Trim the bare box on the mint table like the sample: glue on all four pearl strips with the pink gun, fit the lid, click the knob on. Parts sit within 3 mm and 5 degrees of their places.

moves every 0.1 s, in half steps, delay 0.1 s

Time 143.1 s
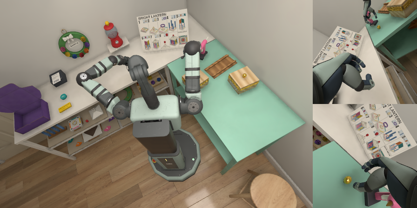C560 R505776500501600499467501594044t513511605i520567605m505568605r492533556e512680425 L411763481504600503429505430014t514479590i514442592m505463562r492467555e348696410

R501514498
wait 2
Rr500501500
hold
R503498497
R505498498
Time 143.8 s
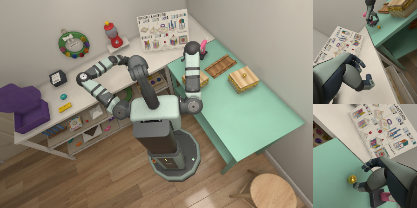C560 R505781499500600500467500594044t513511605i520567605m505568605r492534556e513683427 L411763480504600503429505430014t514479590i514442592m505463562r492467555e348696410

hold
hold
R501500498500498500500
hold
R501504498
R501512498
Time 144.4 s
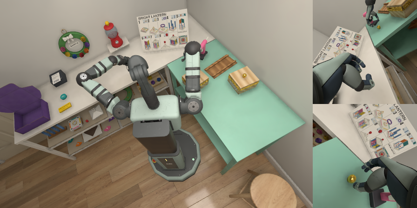C560 R506781500500600500466500594044t513511605i520567605m505568605r492534556e513683427 L411763480504600503429505430014t514479590i514442592m505463562r492467555e348696410

R501522498
R503530499
R503534499
R502532496
R502524496
